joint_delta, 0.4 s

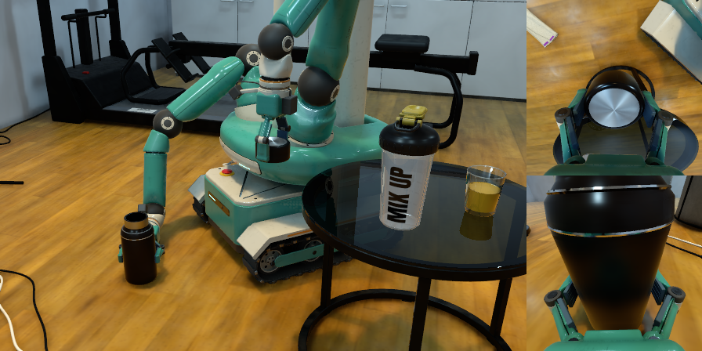R joints 17 113 57 98 64 2, 535 50 67, 46 88 -12, 88 -47 0, 89. L joints 29 -3 126 -23 49 107, 303 395 460, 1 -1 -100, -84 -54 0, 75. Torso joints 23. Camera 829 1349 846, -43 -82 -38, -89 46 1

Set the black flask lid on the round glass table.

R500497504501498498484 L703480491547468270485
